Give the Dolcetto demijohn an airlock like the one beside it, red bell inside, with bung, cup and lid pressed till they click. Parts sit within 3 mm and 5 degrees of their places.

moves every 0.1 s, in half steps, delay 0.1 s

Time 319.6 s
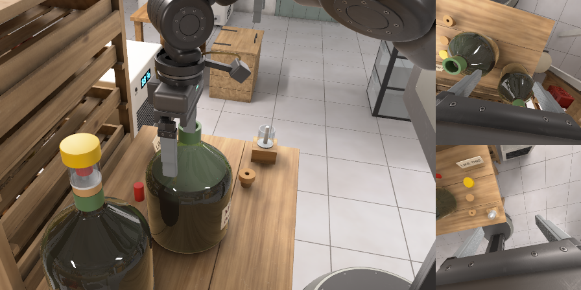C536 R531587522500600500518500598110e590510542 L489599381500600500482500402110e537518342

hold
B502500496
B506500485
B513500468
R498502504 L497500506 B519499452
R499504508 B524499440
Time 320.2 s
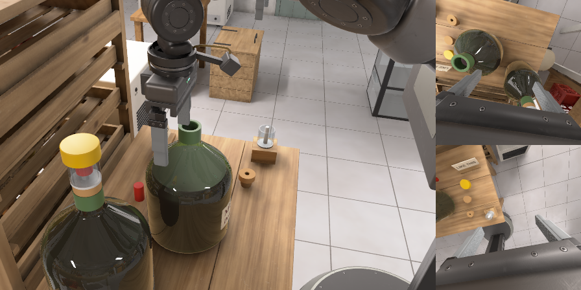C536 R534586528500600500523500597110e592510545 L484599390500600500477500403110e532518346

B528498431
L500500504 B529498428
R502498500 B530498425
B529498428
B528498432
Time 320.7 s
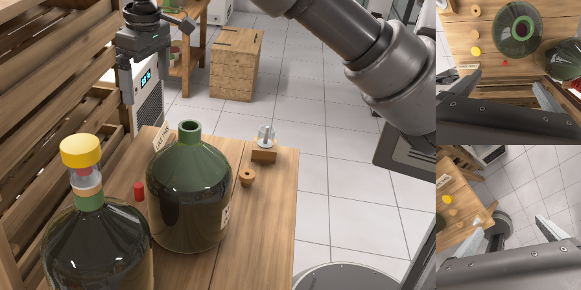C536 R552587560500600500549500587110e615510560 L467599441500600500451500413110e499518388

B524498441
B519499455
R502498496 L502498496 B512499470
R499496492 L501498492 B506500485
R497496492 L501498490
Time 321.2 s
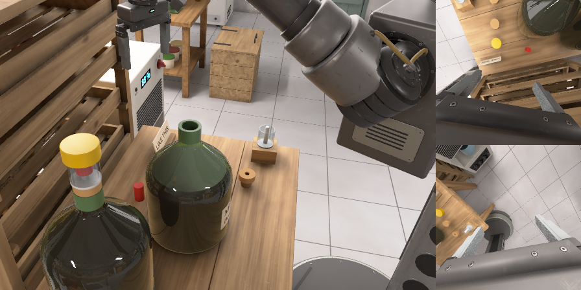C536 R565587574500600500561500579110e627510564 L463599469500600499439500421110e488518410

hold
hold
hold
L500500502
hold
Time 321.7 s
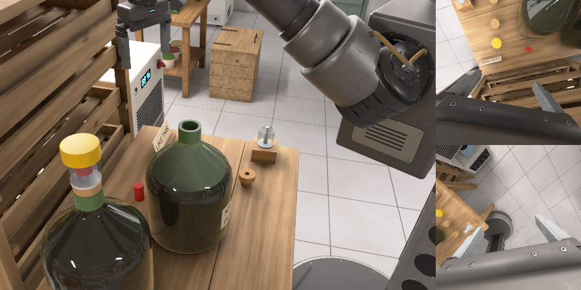C536 R565587573500600500561500579110e627510564 L463599468500600500439500421110e487518411

hold
L516518502500510500500
L535536509500520500500
L555556507500530500500
L566564499500536500500
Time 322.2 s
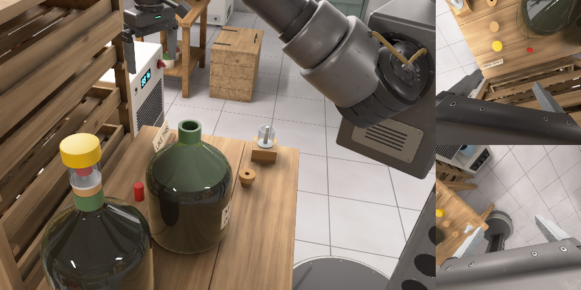C536 R565587573500600500561500579110e627510564 L469605469500600500430500429110e486520410

L579574490500540500500
L585578485500540500460e486524497
L589580483500536498460e486526505
L589578483500534498460e485530516
L591580481500534498470e484538524
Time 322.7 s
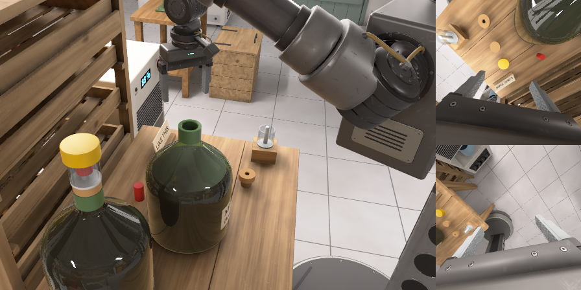C536 R565587573500600500561500579110e627510564 L488622466500600500412500453088e483526410

L588582479500534500500e489540535
L588582477500534500500e490546543
L586580477500534500500e495550555
L586580477500536498500e498554560
L584584478500538498500
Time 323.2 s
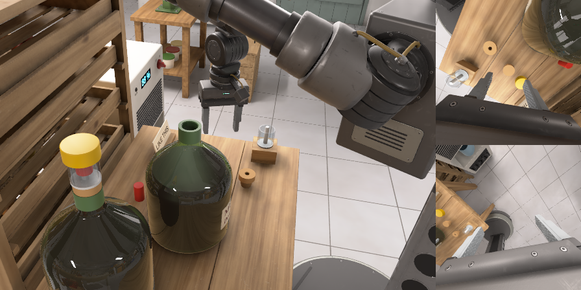C536 R565587573500600500561500579110e627510564 L510643461499600500402499481065e480536420

L576580480500540500500
L564574482500538500500
L547562487502526500500
L531550489502514498500
L514530495500506500500
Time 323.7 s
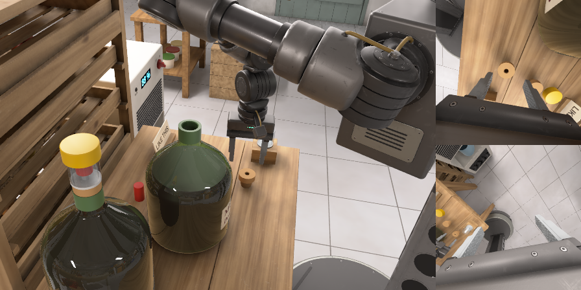C536 R565587573500600500561500579110e627510564 L527663456500600500401500511065e482556437

hold
hold
hold
L500518498
L498538498
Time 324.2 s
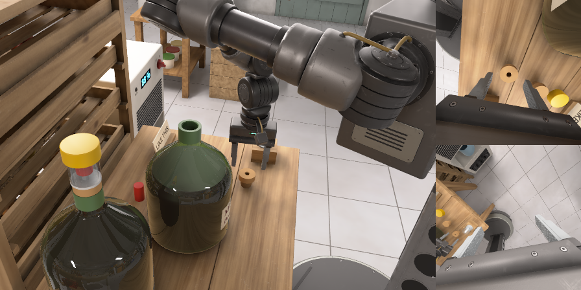C536 R565587573500600500561500579110e627510564 L527665456500600500401500512065e482559438

L498546498
L498538500500500500473e489556489
Re500500500 L500524498
hold
L500504500
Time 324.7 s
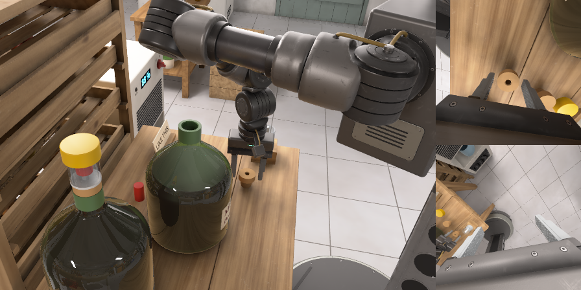C536 R565587573500600500561500579110e627509565 L527673456500600500401500512051e480569437

hold
hold
hold
L500500498500500500495
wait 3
L500484500
L500464500
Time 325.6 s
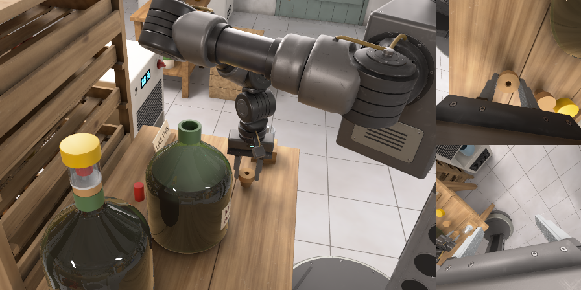C536 R565587573500600500561500579110e627510564 L527673456500600500401500512042e480568437

L500434500
L496414500
L484406502500510500500
L468408501500520498500e495408446
L454408499500530498500e493410428
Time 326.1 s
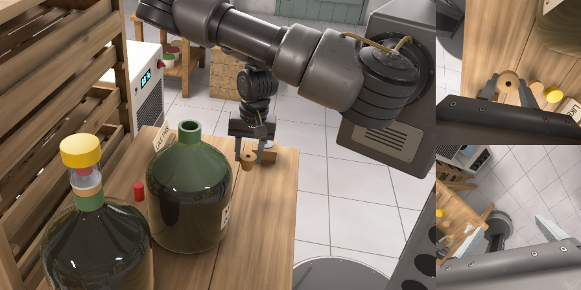C536 R565587573500600500561500579110e627510564 L526657456500600500401500514042e480554433

L443404496500534500500e493412414
L437402492500536500500e499420408
L435402490500534500500
L434402486500534500500
L434404480500534500500
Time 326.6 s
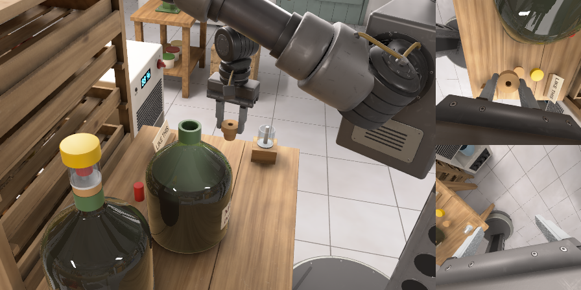C536 R565587573500600500561500579110e627510564 L512633455501600500409500541042e479533412

L435406472500534500500
L436408464498534502500
L439410454498536502500e526456415
L446414443498536500500e527462413
L456424426500538500500e529470405
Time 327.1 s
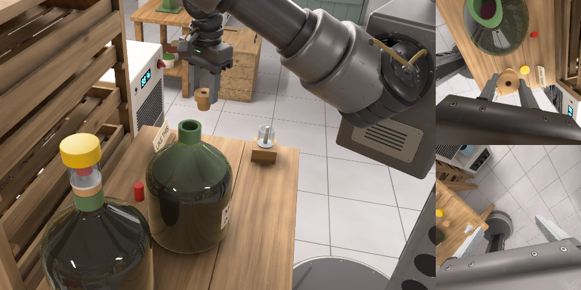C536 R565587573500600500561500579110e627510564 L494607446500600500427500568042e485519384

L469436413500540500500e538470400
L486456401500536502500e540480398
L502472401498530502500
L510488419498518500500
L511498445
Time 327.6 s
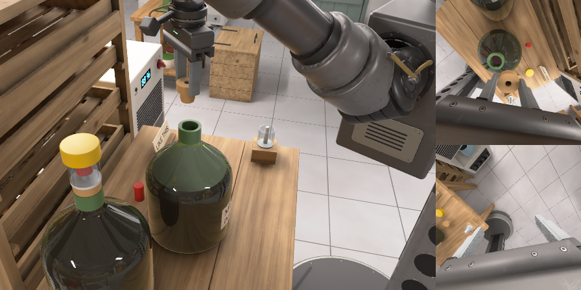C536 R565587573500600500561500579110e627510564 L490594423500600501450499587042e492517360

L505504471
hold
hold
hold
hold
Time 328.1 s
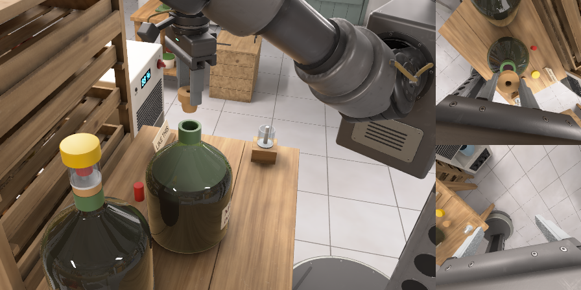C536 R565587573500600500561500579110e627510564 L491594418500600500451500587042e493518356

L502516498
L502532498
L502540500
L500536500
L500532500
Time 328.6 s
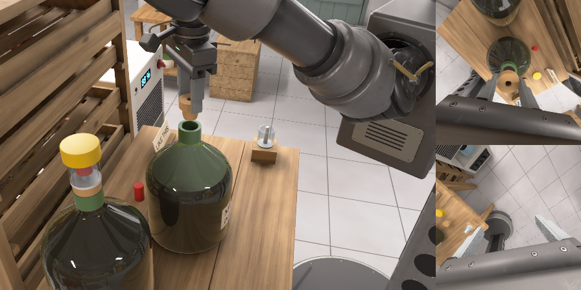C536 R565587573500600500561500579110e627510564 L491599418500600500451501587042e491521357

L502530500
L502528500e492508505
L500528500
L500522500
L500516500
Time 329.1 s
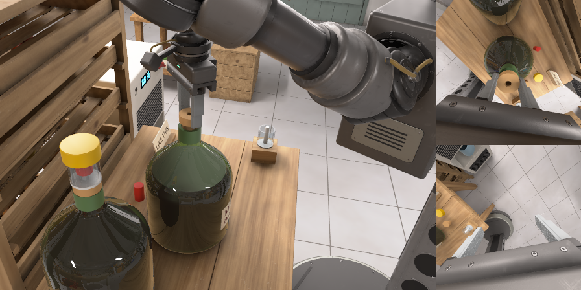C536 R565587573500600500561500579110e627510564 L491607418500600500451500587042e488524358

hold
hold
L500502500500500500510
L500502500500500500509
hold
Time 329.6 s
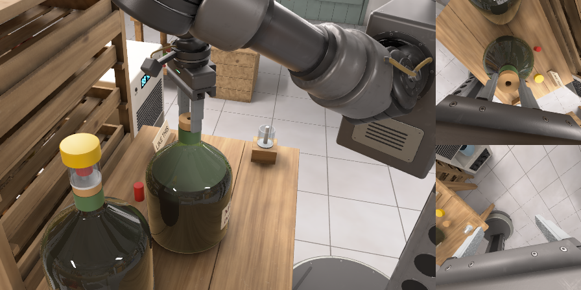C536 R565587573500600500561500579110e627510564 L491609418500600500451500587046e487525358

hold
L502494500
L502476500
L502460500
L500468500
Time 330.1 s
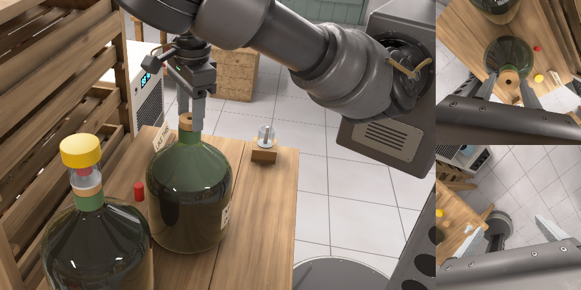C536 R565587573500600500561500579110e627510564 L491605418500600500451500587051e489523357

hold
hold
hold
L500500502500500500473
hold
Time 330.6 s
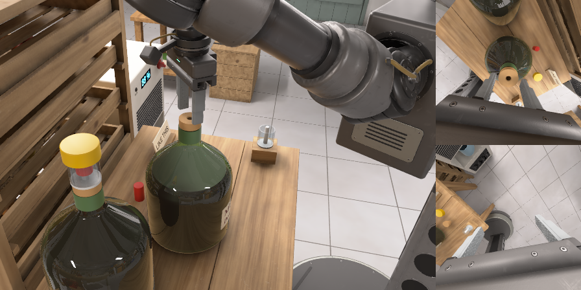C536 R565587573500600500561500579110e627510564 L491604418500600500451500587048e489523357

hold
hold
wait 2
L500502498
L500508500
L500512500
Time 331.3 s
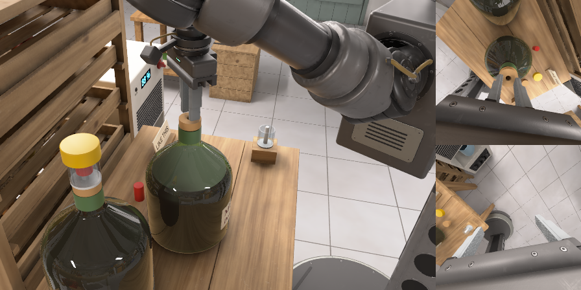C536 R565587573500600500561500579110e627510564 L491604418500600500451500587024e489523357

L500514500
L500510500
hold
hold
hold
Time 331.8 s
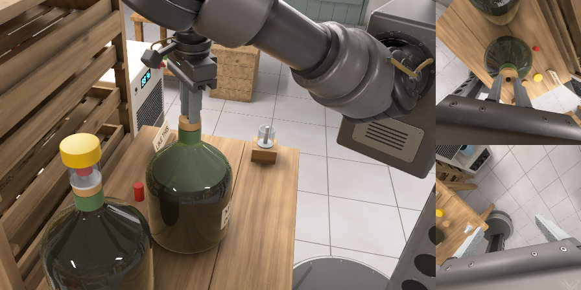C536 R565587573500600500561500579110e627510564 L491605418500600500451500587024e488524358

L500514500
L500522498
L500530498
L500538498
L500540498
hold
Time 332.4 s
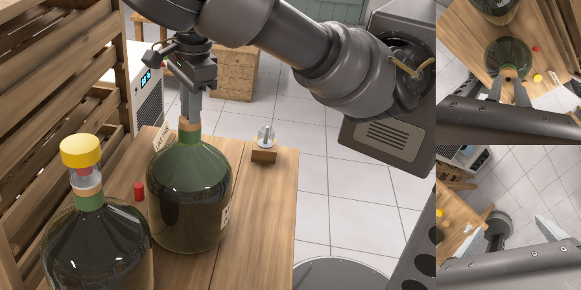C536 R566587573500600500561500579110e627510564 L491606418499600500451500587024e488524358

hold
L502504502e506494499
L507474509e516476502
L530464539e513458533
L557468569500498500500e507448572
L575482589500494500500e504446598
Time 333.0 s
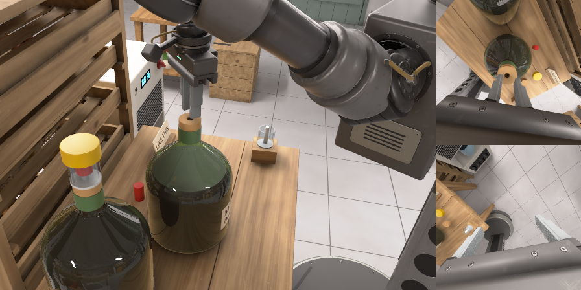C536 R564587573500600500561500579110e627510564 L494602423500600500451500587024e490517365

L574490595500490500540e507452608
L568494596500490500540e509460612
L568498594502490500539e515466615
L570500594502490500500e519474613
L572504595502488500500e524480616
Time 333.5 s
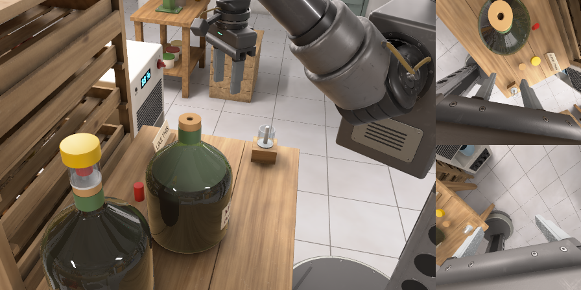C536 R565587573500600500561500579110e627510564 L512600446499600499444500583066e494507393

L568510596502488498500e528490618
L566518596502488498500
L563532592502488498500
L561542588500486500500
L555556583500486500500
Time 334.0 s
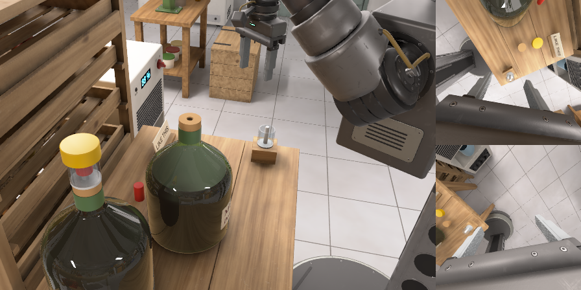C536 R565587573500600500561500579110e627510564 L527603467500600499437500578069e499506417

L550570573502488500500e527544608
L540588562502488500500e520556601
L531596549502488500500e515566591
L524604538502488500500e506578582
L517610526502490500500e503584572
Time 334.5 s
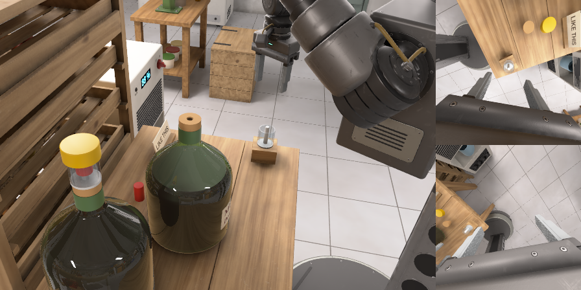C536 R565587573500600500561500579110e627510564 L539622484500600499429501570069e505518444

L510606517
L505598510
L502576504
L500552502
L500524500
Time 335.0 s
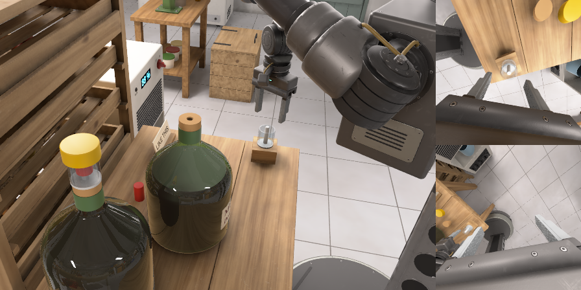C536 R565587573500600500561500579110e627510564 L542648489500600500426500567069e505540459

hold
L500500500
hold
hold
L498528500
L498556498e502544518
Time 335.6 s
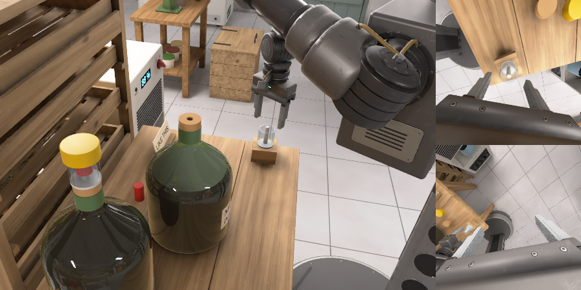C536 R565587573500600500561500579110e627510564 L542650489500600500426500567069e504542460

L500570498
L500560500500500500474
L500536500
L500514500e496522502
L500502500e492512497
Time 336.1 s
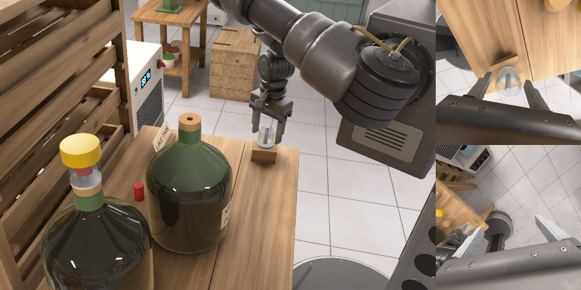C536 R565587573500600500561500579110e627510564 L542663489500600500426500567059e504553463

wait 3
L500500500500500500496
hold
hold
L500488500
L500472500
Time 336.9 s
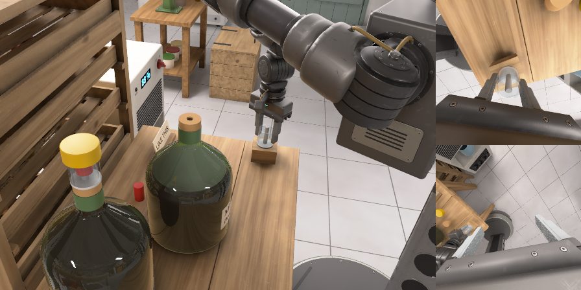C536 R565587573500600500561500579110e627510564 L542663489500600500426500567045e503553462

L500442500
L500416498
L496396496e505412467
L487388493
L466392485500504500500
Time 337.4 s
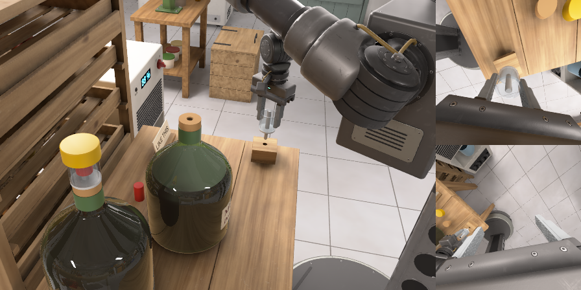C536 R565587573500600500561500579110e627510564 L541645489500600500426500567045e503536455

L441400476500510500500
L426412463498512500500
L422418460498512500500e473438406
L421420456500512500500e476442400
L421424452500512500500e480450399
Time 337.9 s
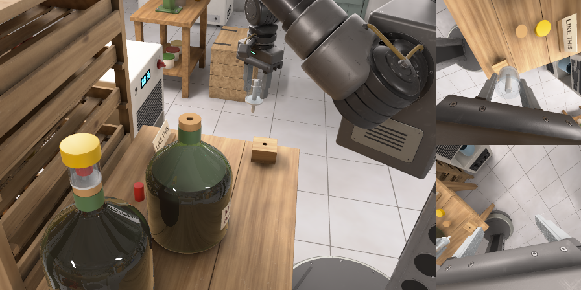C536 R565587573500600500561500579110e627510564 L527623482500600500431500572045e497522438

L422428445500510500500
L420428442498510500500
L423432437498510500500
L425434433498510502500
L432438426500510502500e504472399
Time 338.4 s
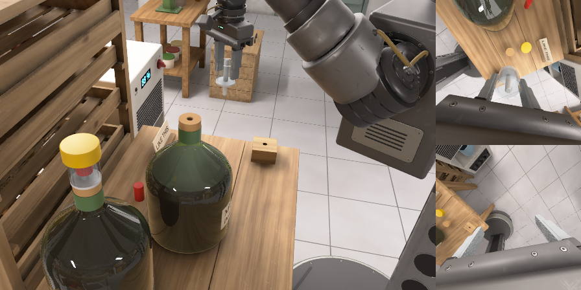C536 R565587573500600500561500579110e627510564 L508605468501600500438501578045e493511411

L438440420500510502500e510476399
L443446409500510500500e512482396
L450452402498510500500
L463460395498510500500
L477468388498510500500
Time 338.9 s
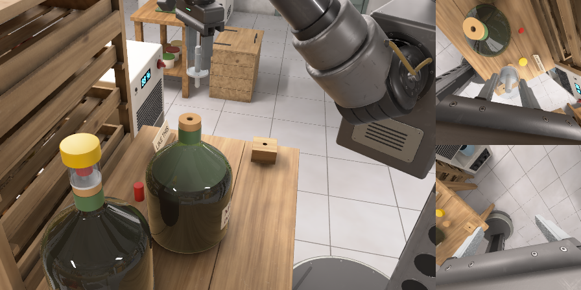C536 R565587573500600500561500579110e627510564 L492590447500600500445500584045e494507385

L493480388498508500500
L504490395498506500500e520516401
L510500417498504502500
L511502445
L507502473
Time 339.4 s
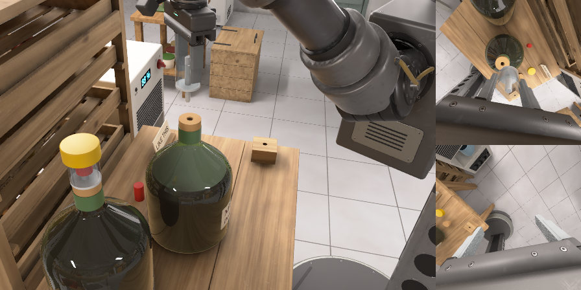C536 R565587573500600500561500579110e627510564 L491586420500600500451500587045e499511357

hold
hold
hold
hold
L502514500
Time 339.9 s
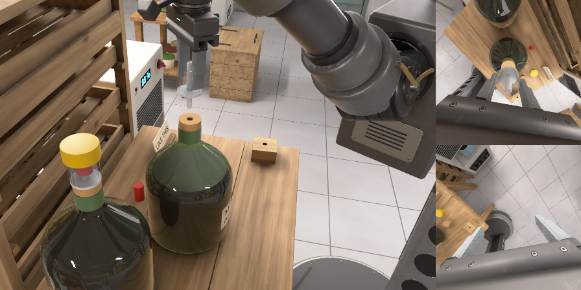C536 R565587573500600500561500579110e627510564 L491586418500600499451500587045e499511356

L502528502
L500532502
L500528500
L500526500502500500500
L502528500
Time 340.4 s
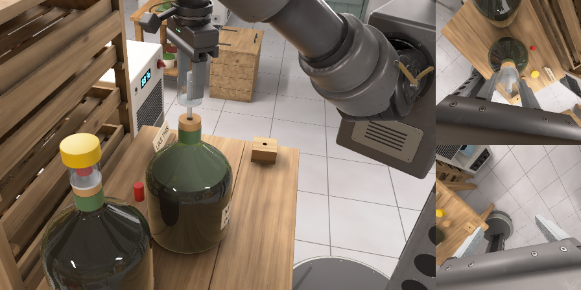C536 R565587573500600500561500579110e627510564 L491592418500600499451500587045e496514357

L500532500
L500536500e488512505
L500530500
L500520500
hold
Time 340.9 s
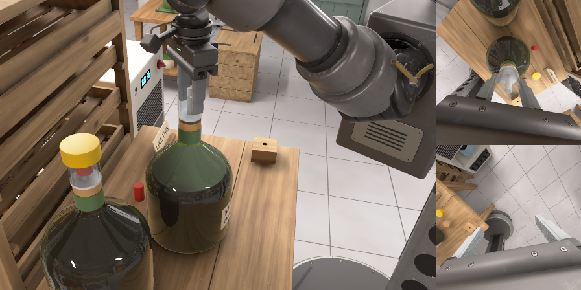C536 R565587573500600500561500579110e627510564 L491600418500600500451500587046e493518357

L500502500
hold
hold
L500502500500500498510
L500502500500500498508
hold
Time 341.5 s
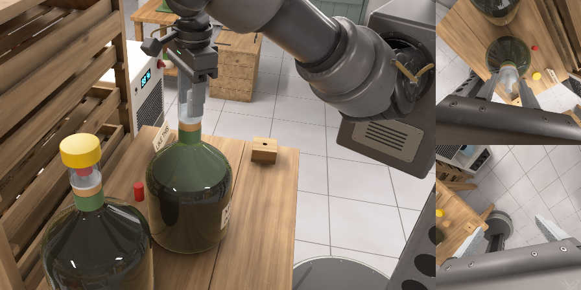C536 R565587573500600500561500579110e627510564 L491600418500600500451500587054e493518357

hold
L500478500
L500440500
L500430498
L500458500
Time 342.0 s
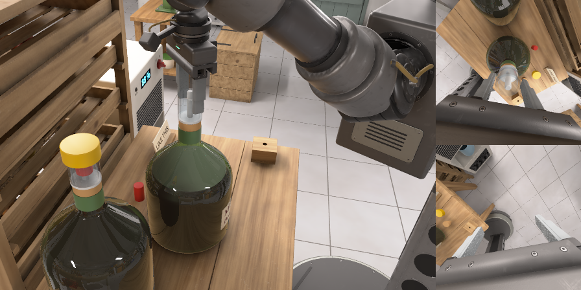C536 R565587573500600500561500579110e627510564 L491594418500600500451500587053e496515356

L500490500
hold
hold
L500500500500500502481
hold
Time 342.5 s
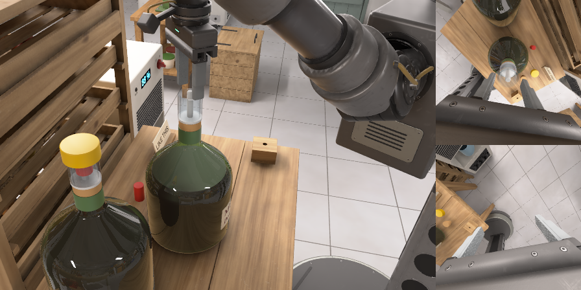C536 R565587573500600500561500579110e627510564 L491591418501600500451500587053e497514356

hold
hold
L500504500
L500508500
L502514500
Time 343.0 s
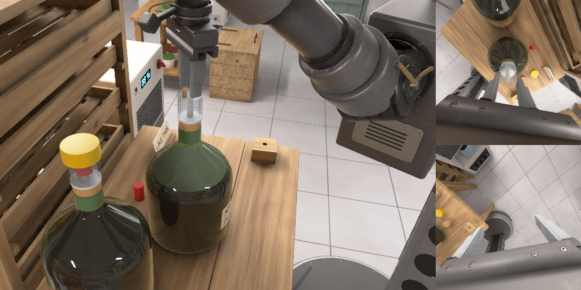C536 R565587573500600500561500579110e627510564 L491591418500600500451500587034e497514356

L500520500e496504502
L500522500
L500526500
L498528500
L498530500
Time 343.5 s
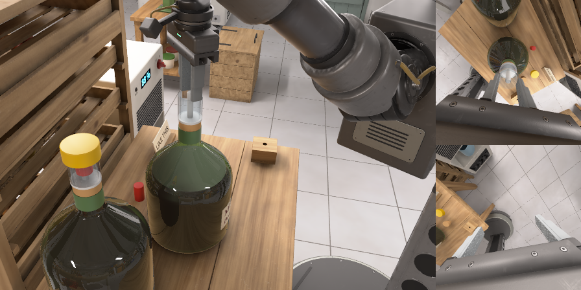C536 R565587573500600500561500579110e627510564 L491593418499600500451499587035e496514356

hold
hold
L494494505
L485464516500502498500
L458448542502512498500
L438456566502524500500e499466570
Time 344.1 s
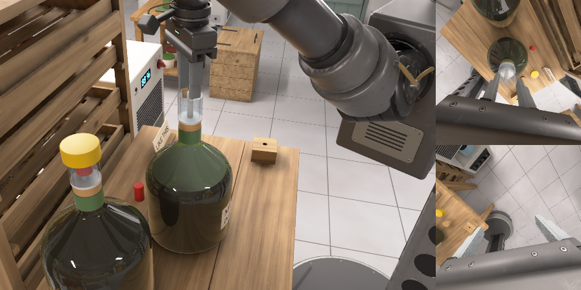C536 R565587573500600500561500579110e627510564 L489589420500600499452501588034e497511360

L423498572500532500500e482484582
L416538565500536502512e468506580
L422576546500534500500e456532561
L435596531500530500500
L450610519502526502500e443570532
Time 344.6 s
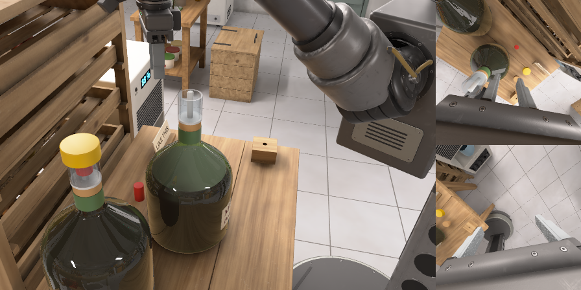C536 R565587574500600500561500579110e627510564 L470595435501600499478501597043e489514378

L461612516502522502500e444578522
L469620511502518502500e443592518
L473620509500516502500e453586513
L480622504500516502500e457594510
L484620504502516502500e463590512
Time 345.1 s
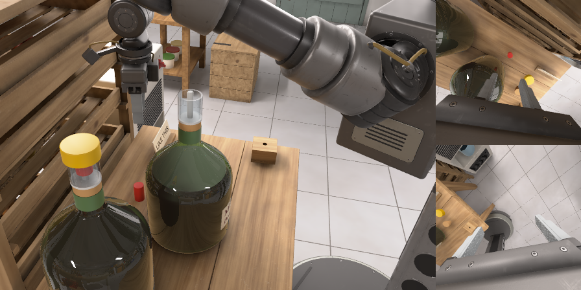C536 R565587573500600500561500579110e627510564 L462621438500600500493500600046e478531383

L490622503502512500500e467596509
L492620503500510500500e473590515
L494616501e479590512
L496602500e485582510
L500580498e490562505
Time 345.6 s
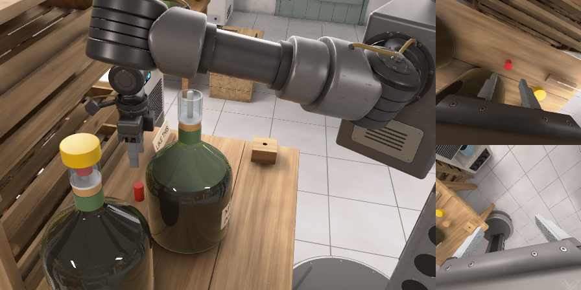C536 R565587573500600500561500579110e627510564 L459654439501600499504501600046e470558387

L500552500e495536507
L500526502
hold
hold
hold
